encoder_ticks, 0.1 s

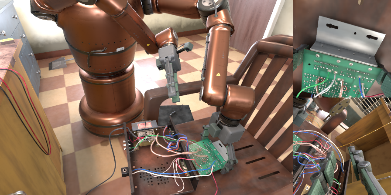R joints 138 7 -115 101 60 -97 82, 719 140 672, 87 -29 -39, 20 -51 84, 29. L joints 111 48 -114 67 116 -56 -60, 842 265 439, -2 -5 -100, 100 -5 -2, 126. Torso joints 47. Camera 1140 -100 1006, -76 26 -59, 33 94 -1
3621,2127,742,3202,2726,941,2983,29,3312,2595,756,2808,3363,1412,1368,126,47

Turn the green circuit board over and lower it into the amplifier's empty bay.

3621,2127,743,3202,2726,941,2983,29,3319,2598,752,2817,3360,1410,1375,115,47
